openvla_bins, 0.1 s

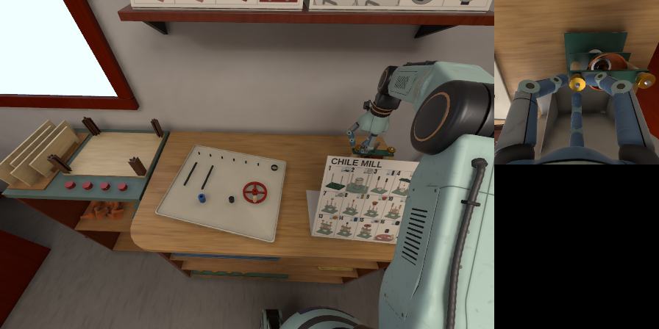R 428 -73 736, 4 63 77, 82 42 -39, 32, tips 0 -24 147, 21 12 147, -20 12 146. Base. Camera 701, 0 -63 -77

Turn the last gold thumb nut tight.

128 128 128 126 102 96 58 128 128 128 128 128 128 128 128 128 128 128 128
